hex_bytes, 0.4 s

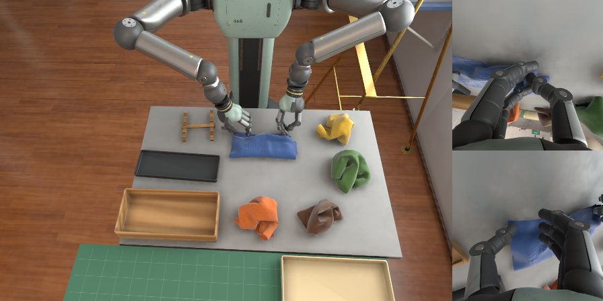R 18 1062 782, 37 93 -1, 93 -37 -6, 35, tips 0 -27 145, 23 26 147, 0 26 147, -23 26 147. L 194 1056 772, -15 90 -42, 99 11 -13, 0, tips 0 6 144, 23 7 143, 0 -10 149, -23 4 143. Base. Camera 1870, -3 84 54, 100 4 0

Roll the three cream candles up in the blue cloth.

80C7EE7F8800800800AF0800800800800800800800800800800800800808813804800800800FFF800800800800800800800800800800800800800800800
